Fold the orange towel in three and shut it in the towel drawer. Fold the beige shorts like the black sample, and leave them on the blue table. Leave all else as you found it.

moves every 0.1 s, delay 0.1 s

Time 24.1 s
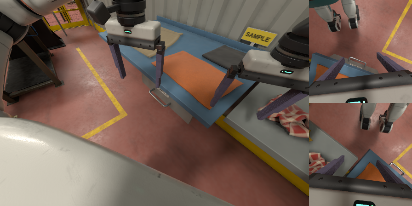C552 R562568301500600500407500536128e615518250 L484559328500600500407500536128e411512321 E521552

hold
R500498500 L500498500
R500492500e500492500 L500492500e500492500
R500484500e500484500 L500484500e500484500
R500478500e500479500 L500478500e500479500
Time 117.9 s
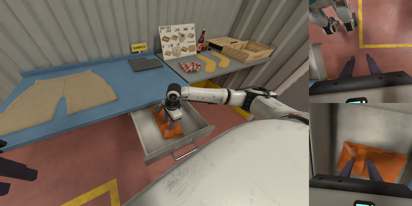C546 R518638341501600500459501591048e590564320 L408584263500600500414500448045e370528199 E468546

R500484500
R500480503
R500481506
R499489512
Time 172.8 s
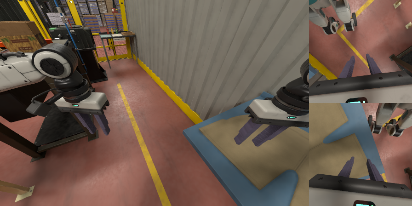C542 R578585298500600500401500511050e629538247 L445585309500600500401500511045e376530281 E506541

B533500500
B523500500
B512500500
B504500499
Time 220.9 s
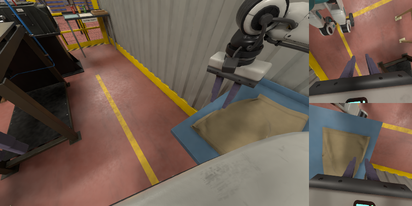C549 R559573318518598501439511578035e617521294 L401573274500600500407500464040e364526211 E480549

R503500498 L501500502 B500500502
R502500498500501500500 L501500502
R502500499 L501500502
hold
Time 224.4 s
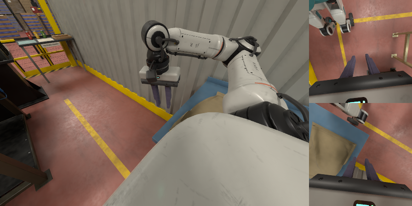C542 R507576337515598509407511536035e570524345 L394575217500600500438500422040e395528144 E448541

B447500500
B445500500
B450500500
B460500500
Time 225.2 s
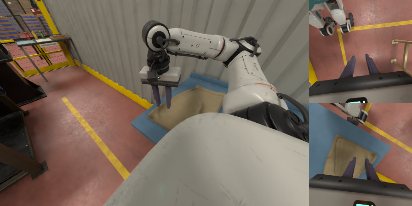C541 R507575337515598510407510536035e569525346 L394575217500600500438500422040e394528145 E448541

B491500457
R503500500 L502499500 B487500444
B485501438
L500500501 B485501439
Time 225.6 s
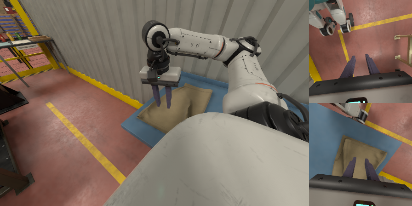C541 R508575337515598509407511536035e569525346 L394575217500600500438500422040e395528145 E448541

B487501446
B490500459
B494500476
L499500499
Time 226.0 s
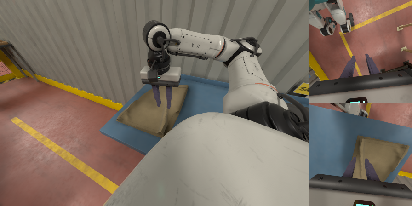C541 R508575337515598509407510536035e569525345 L394575218500600500438500422040e394528145 E448541

R498499500 L499500498
hold
hold
hold
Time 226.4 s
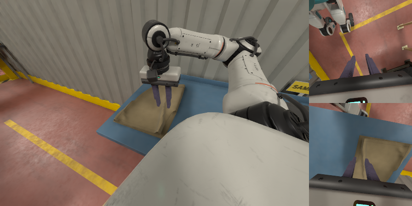C541 R507575337515598509407511536035e569525346 L394575217500600500438500422040e395528145 E448541

R501502507500504501525
R502504514500507501500
R504505517499509501500
R504505519499510502500
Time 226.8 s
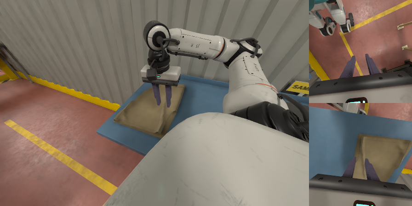C541 R508576340514599508409510541035e570526345 L394575217500600500438500422040e395528145 E448541

R504506522500512502500
R505507524500513502500
R505507525500513502500
R506506526500514502500
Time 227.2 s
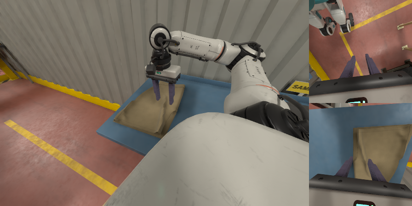C541 R510579349513599505418508556060e574529344 L394575217500600500438500422040e395528145 E448541

R506506528500515503500
R506507529500515503500
R507508530500516503500
R507508531500517503500
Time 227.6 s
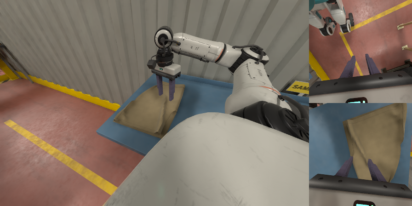C541 R512582361510600501432506573060e577531342 L394575217500600500438500422040e395528145 E448541

R507507532500517503500
R508507532500517502500
R508507532500517502500
R508507532500517503500
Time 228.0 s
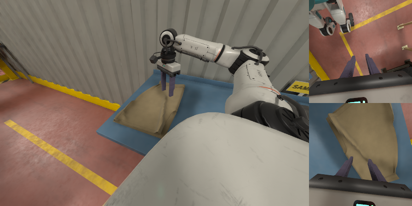C541 R516585375505600498453505588060e577532342 L394575217500600500438500422040e395528145 E448541

R508507533500517503500
R509507533500517503500
R509506532501516503500
R509506531501516503500
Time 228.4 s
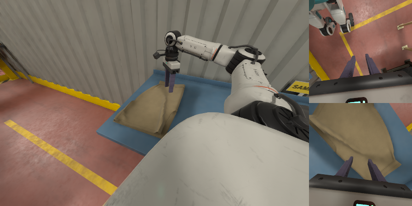C541 R520588390500600495478505597060e575532344 L394575217500600500438500422040e395528145 E448541

R509505530500516502500e490495504
R509505530500516502500e489493504
R509504529500515503500
R510504527500514502500
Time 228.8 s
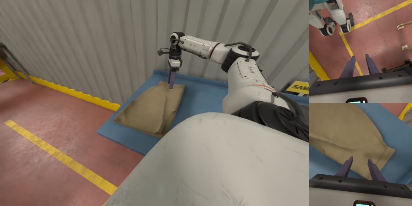C541 R524591403495600495502505600060e570530346 L394575217500600500438500422040e395528145 E448541

R510505525501514502500
R509504524501513502500
R508503522500512502500
R507503521500511501500
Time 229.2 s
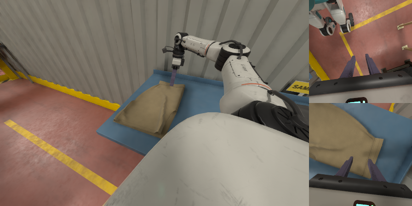C541 R528593415491599496523506597060e564529348 L394575217500600500438500422040e395528145 E448541

R507503519500509501500
R506502515500508501500
R504501509501505501500
hold
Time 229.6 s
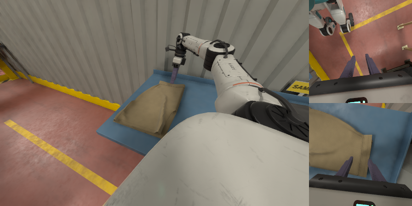C541 R531594422488599497537508592060e554529351 L394575217500600500438500422040e395528145 E448541

hold
hold
hold
hold
R500506503500499500500
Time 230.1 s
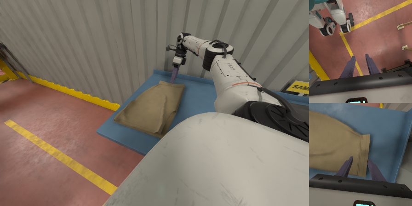C541 R531594423487599498539507592060e554529351 L394575217500600500438500422040e395528145 E448541

R499513505
R498516506500498501500
R499515506
R500513504
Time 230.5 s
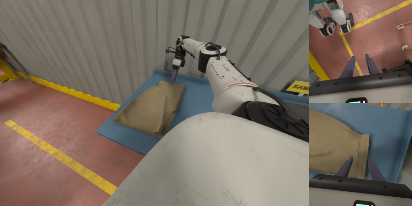C541 R531598425487599497537507593060e549532352 L394575217500600500438500422040e395528145 E448541

R500512501
R500510500
R500508501
R500506500
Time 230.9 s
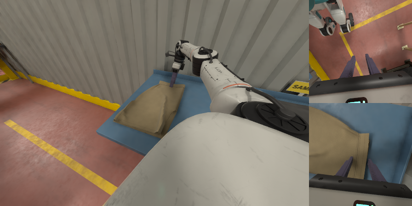C541 R531604426486599497536507593060e545535353 L394575217500600500438500422040e395528145 E448541

R500505500
R501503500
R500502500
R500502500
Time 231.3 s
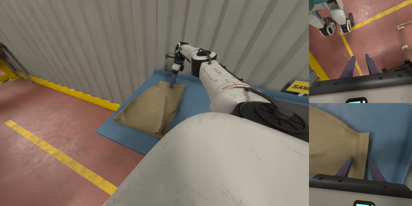C541 R531606426486599498536507593060e544536353 L394575217500600500438500422040e395528145 E448541

hold
hold
R500502500500500500494
hold
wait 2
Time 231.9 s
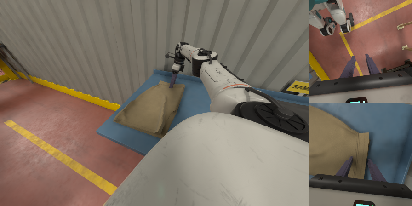C541 R531606426486599498537507593059e545536353 L394575217500600500438500422040e395528145 E448541

R500502501500500500494
hold
R501502501501500500494
hold
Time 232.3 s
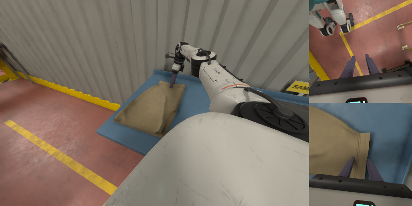C541 R531606426486599497537508593049e544536353 L394575217500600500438500422040e395528145 E448541

R501503502500500500494
hold
R500503501501500499494
hold
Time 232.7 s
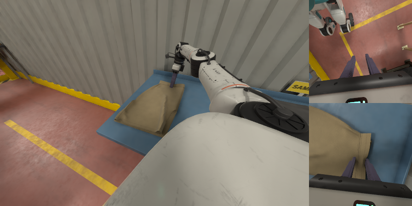C541 R531605426486599497537508593038e544536353 L394575217500600500438500422040e395528145 E448541

hold
R501503502500500500500
hold
hold
